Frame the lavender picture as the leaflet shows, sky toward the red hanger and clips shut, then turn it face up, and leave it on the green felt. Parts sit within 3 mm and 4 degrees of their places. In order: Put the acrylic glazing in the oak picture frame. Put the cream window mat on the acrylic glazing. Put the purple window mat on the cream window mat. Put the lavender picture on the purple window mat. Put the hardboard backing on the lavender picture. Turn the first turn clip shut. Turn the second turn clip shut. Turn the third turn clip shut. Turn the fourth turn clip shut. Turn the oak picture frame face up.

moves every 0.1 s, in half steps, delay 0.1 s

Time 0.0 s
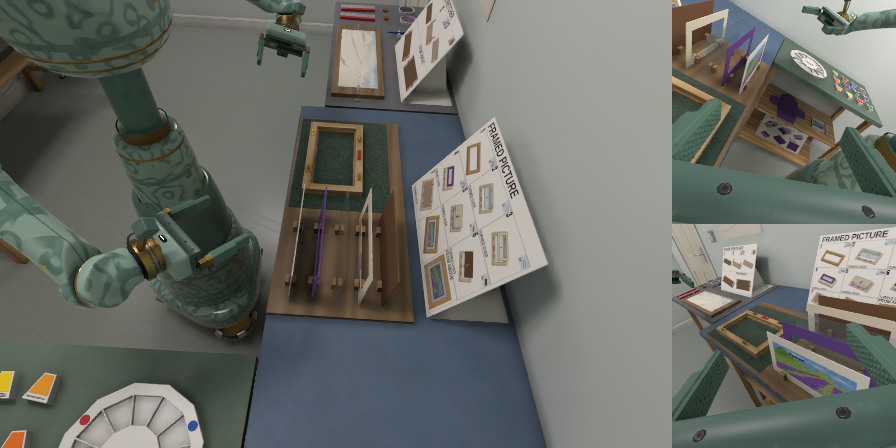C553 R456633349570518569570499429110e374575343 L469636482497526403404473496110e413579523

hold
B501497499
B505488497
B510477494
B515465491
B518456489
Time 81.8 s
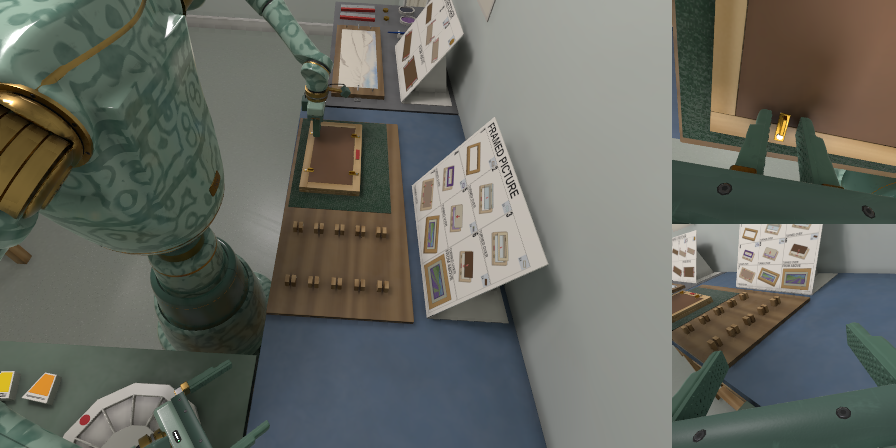C553 R470667283577518562563499422110e371626280 L493691484500600500492500400024e444592515

L530460482499500497526
L554468468498500495500
L575488455499500493500
L588500448500500491500
L590500449500500491500
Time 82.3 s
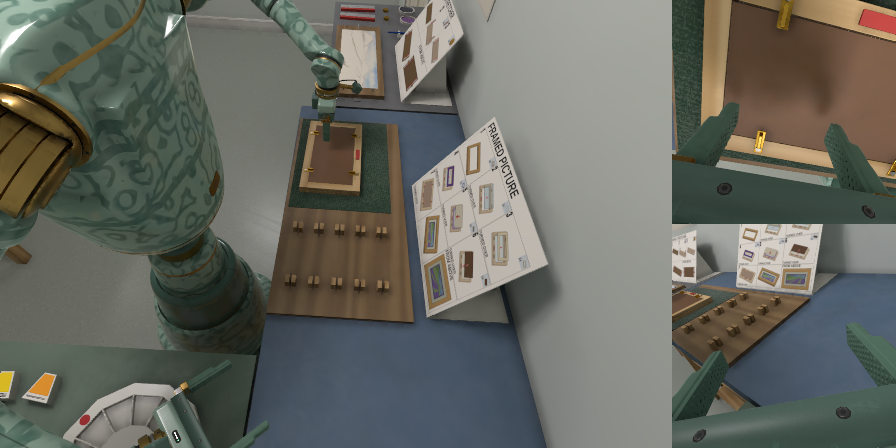C553 R470667283577518562563499422110e371626280 L504685477503600500492500400080e450594513

L587500450500500491500
L585500449499500490500
L585500449499500490500
L582498452500500491500
L550498471
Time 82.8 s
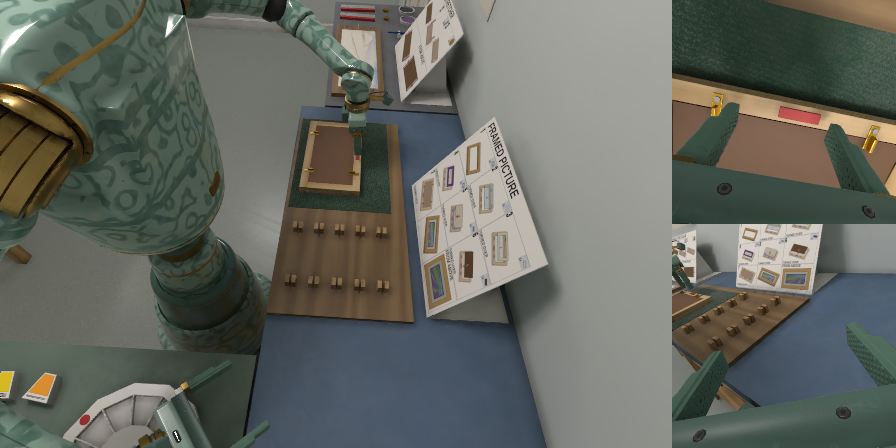C553 R470667283577518562563499422110e371626280 L527685463511599499492500400080e465602500

hold
L499500502499500497500
hold
hold
L499528502
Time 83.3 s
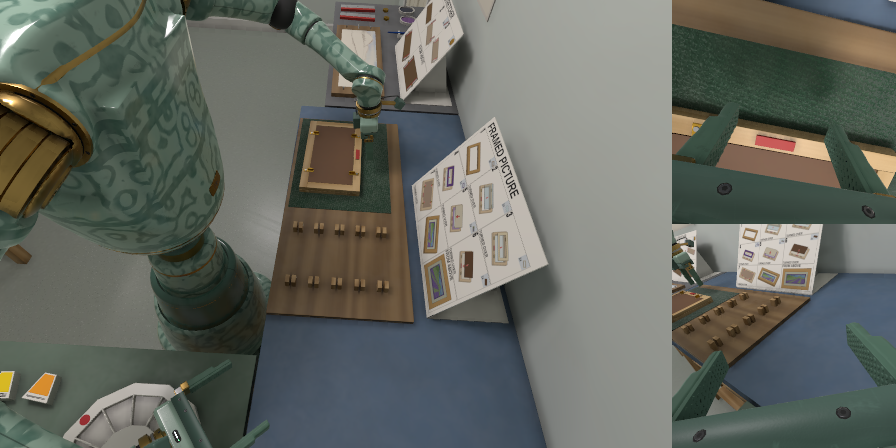C553 R470667284577518562563499422110e371626280 L534685460514599499492500400080e469604496

L494554503498498499500
L479552504
L468532505e483506509
L459514504501498498500e479494521
L453504502
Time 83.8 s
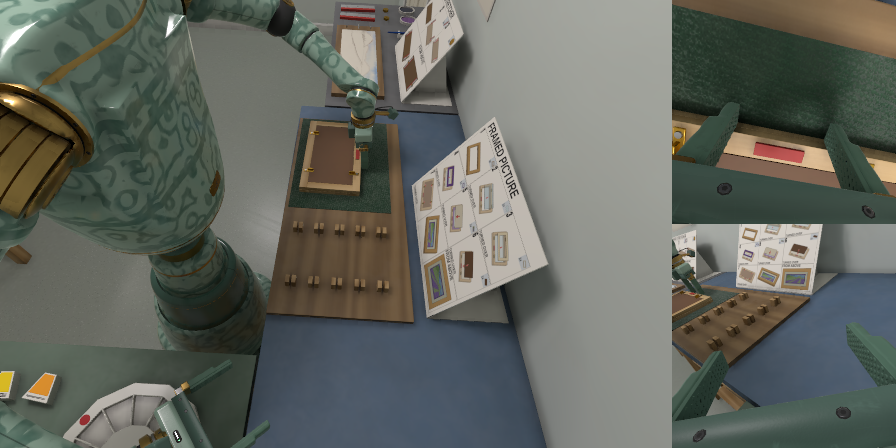C553 R470667283577518562563499422110e371626280 L530695460514599498493499400080e467608496

L450502504
L451502505
L452502503
L455500503499498502500
L462500502
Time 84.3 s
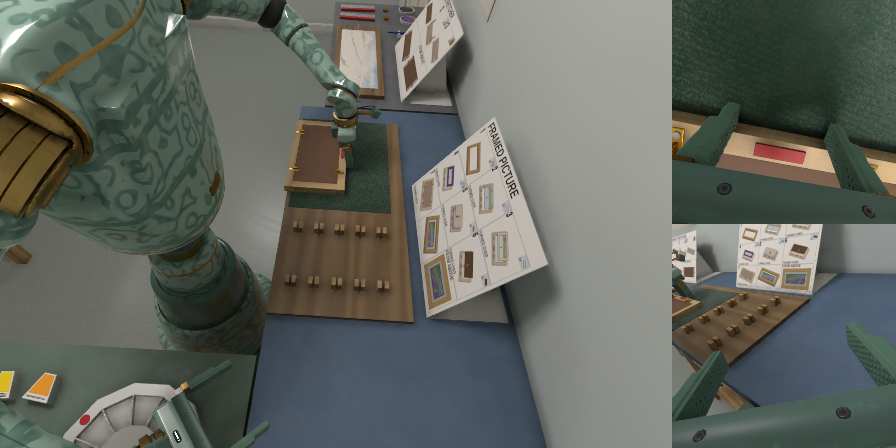C553 R470667283577518562563499422110e371626280 L518695461515599499494500400080e461606502

L472496501
L486478501
L500456500
L510444499
L510448499
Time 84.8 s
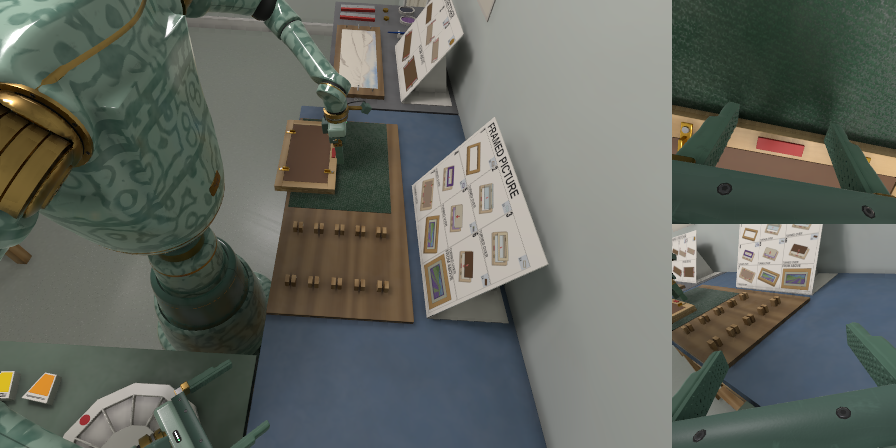C553 R470667283577518562563499422110e371626280 L513690462515599498495499400080e457602506

L506468501
L503488499
L500498500
hold
B499500501
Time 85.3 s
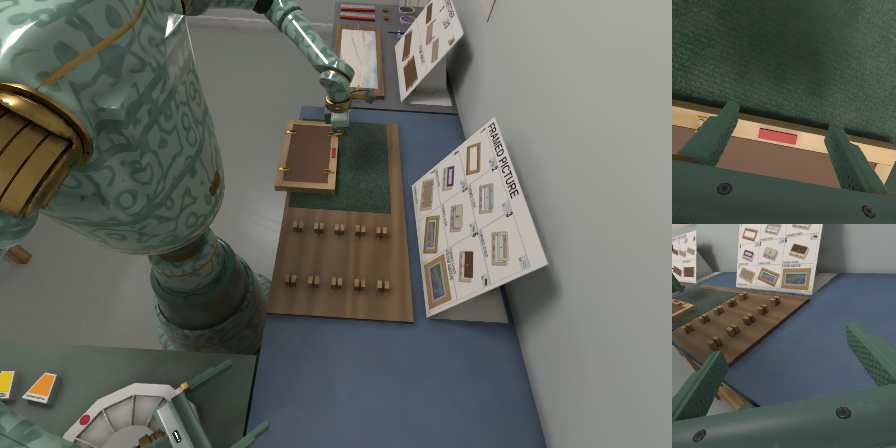C553 R470667283577518562563499422110e371626280 L514683462514599498495499400080e457599507

B492500505
B479500514
B465501524
B453501531
B445500537
